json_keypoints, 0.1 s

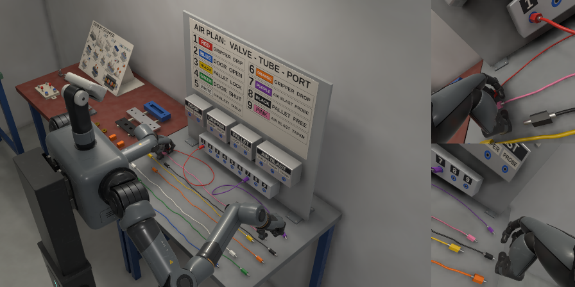R 520 -380 114, 0 2 -100, 100 -7 0, 9, tips 18 28 107, 26 64 109, 6 44 75, -13 40 67. L 526 343 0, 1 0 -100, -95 -32 -1, 13, tips 18 -26 108, 26 -67 109, 6 -44 75, -13 -40 66. Base. Camera -334 -1164 1485, 47 61 -63, 79 -61 0
{"right": {"points": [519.9, -382.6, 233.6, 505.4, -379.3, 113.6, 534.3, -381.4, 113.6], "thumb": [17.7, 28.5, 107.4], "index": [25.5, 64.1, 109.2], "middle": [5.6, 43.9, 75.0], "ring": [-13.1, 40.3, 66.8]}, "left": {"points": [525.0, 343.7, 119.9, 510.5, 337.9, -0.2, 542.1, 348.5, 0.1], "thumb": [17.6, -25.7, 108.1], "index": [25.8, -67.2, 109.5], "middle": [5.6, -43.7, 74.7], "ring": [-13.1, -40.3, 66.4]}, "base": [0.0, 0.0, 0.000]}

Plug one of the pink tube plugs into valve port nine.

{"right": {"points": [520.0, -382.5, 233.4, 505.4, -379.2, 113.5, 534.6, -381.3, 113.4], "thumb": [17.7, 28.4, 107.4], "index": [25.6, 64.4, 109.3], "middle": [5.6, 43.9, 75.1], "ring": [-13.2, 40.3, 66.9]}, "left": {"points": [524.7, 346.4, 120.8, 511.2, 340.9, 0.7, 540.9, 350.9, 1.0], "thumb": [17.5, -26.5, 107.9], "index": [25.7, -66.3, 109.3], "middle": [5.6, -43.8, 74.8], "ring": [-13.1, -40.3, 66.5]}}
